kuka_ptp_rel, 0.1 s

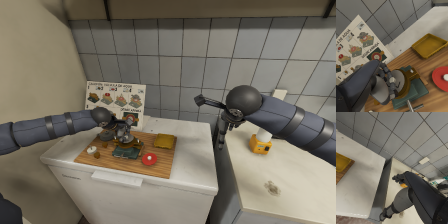R joints 92 17 -75 98 -123 97 -106, 560 5 222, 0 0 -100, 100 0 0, 96, tips 15 -12 123, 21 106 124, 4 106 125, -13 107 122, -28 104 102. L joints 105 84 -112 112 61 -56 51, 511 435 94, 0 0 -100, -97 -23 0, 6, tips 17 -31 106, 18 -59 108, 7 -43 68, -10 -41 60, -22 -40 54. Torso joints 670. Base. Camera 132 37 555, 78 35 -52, 40 -92 0

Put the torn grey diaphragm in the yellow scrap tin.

L: PTP_REL {A1 0.12, A2 0.05, A3 0.21, A4 0.05, A5 0.21, A6 -0.27, A7 -0.17}
L: GRIP(2.7)
L: SET_index({index_x 0.5, index_y 1.0, index_z -0.6})
